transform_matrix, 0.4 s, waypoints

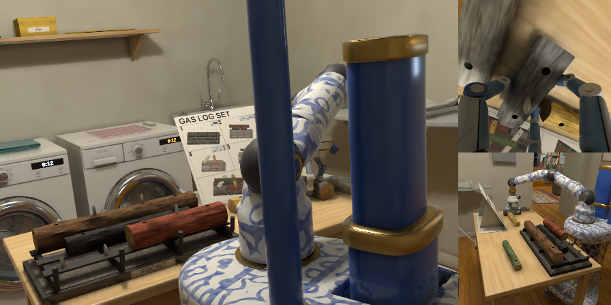R 320 -537 30, 0 0 -100, 32 95 0, 69, tips 0 -43 147, 36 22 147, -36 22 147. Base. Camera -459 715 452, 64 -74 -20, -77 -64 -9
matrix: -0.948 0.318 -0.003 0.320 0.318 0.948 -0.003 -0.537 0.002 -0.004 -1.000 0.030; gripper: 0.069; thumb: 0.000 -0.043 0.147; index: 0.036 0.022 0.147; middle: -0.036 0.022 0.147
base: 0.000 0.000 0.000

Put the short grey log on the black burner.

matrix: -0.948 0.318 -0.003 0.320 0.318 0.948 -0.003 -0.537 0.002 -0.004 -1.000 0.032; gripper: 0.047; thumb: 0.000 -0.028 0.143; index: 0.022 0.012 0.143; middle: -0.023 0.012 0.143
